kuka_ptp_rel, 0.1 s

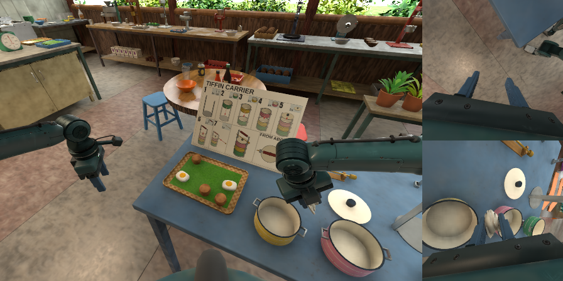R joints 88 45 -107 118 69 -103 69, 386 -269 944, 4 -51 -86, 8 -86 51, 27. L joints 84 58 -101 86 88 -74 -44, 488 358 901, -1 0 -100, -96 -28 1, 58. Torso joints 448. Base. Head 0 40. Camera 114 2 1386, 77 0 -64, 0 -100 0

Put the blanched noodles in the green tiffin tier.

R: PTP_REL {A1 0.01, A2 -0.07, A3 0.01, A4 0.00, A5 0.03, A6 -0.05, A7 0.06}
R: GRIP(22.7)
L: PTP_REL {A1 -0.02, A2 0.03, A3 0.00, A4 -0.03, A5 0.03, A6 0.04, A7 -0.07}
SET_base({forward -1.6, left -11.3, turn_left -1.33})
